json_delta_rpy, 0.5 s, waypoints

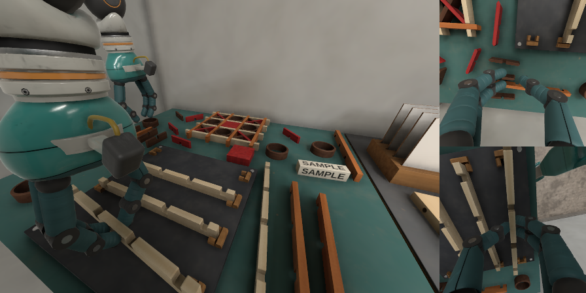R 289 158 885, -9 1 -100, -93 36 9, 3, tips 0 -11 144, 12 9 146, -12 9 146. L 571 300 921, 7 -1 -100, -97 24 -7, 20, tips 0 19 145, 12 -18 147, -12 -18 147. Base. Head 10 30. Camera 197 16 1059, 85 15 -50, 17 -99 0

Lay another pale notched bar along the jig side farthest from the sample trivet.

{"right": {"position": {"x": -1.8, "y": 18.2, "z": -15.0}, "rotation": {"roll": 0.5, "pitch": 0.1, "yaw": 6.6}, "grip": 0.00, "thumb": {"thumb_x": 0.0, "thumb_y": 29.9, "thumb_z": -18.7}, "index": {"index_x": 0.0, "index_y": -24.1, "index_z": -13.2}, "middle": {"middle_x": 0.0, "middle_y": -25.0, "middle_z": -13.9}}, "left": {"position": {"x": -0.2, "y": -0.2, "z": -0.2}, "rotation": {"roll": 0.0, "pitch": 0.0, "yaw": -0.5}, "thumb": {"thumb_x": 0.0, "thumb_y": -0.5, "thumb_z": -0.6}, "index": {"index_x": 0.0, "index_y": -0.2, "index_z": -0.4}, "middle": {"middle_x": 0.0, "middle_y": -0.2, "middle_z": -0.4}}, "base": {"forward": 0.1, "left": 0.1, "turn_left": 0.0}}
